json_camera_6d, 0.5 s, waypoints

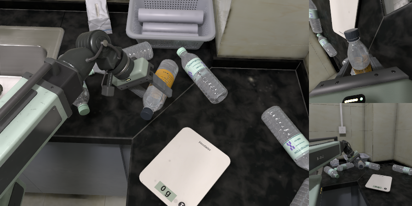R 12 -24 890, 62 44 65, -78 22 59, 58. Camera 820, 1 -55 -84
{"arm": {"position": [0.012, -0.024, 0.890], "rotation": [-0.116, 0.869, -0.482, -0.779, 0.221, 0.586], "gripper": 0.058}}

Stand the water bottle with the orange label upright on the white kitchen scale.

{"arm": {"position": [0.053, 0.010, 0.794], "rotation": [-0.014, 0.503, -0.864, -0.615, 0.677, 0.404], "gripper": 0.048}}
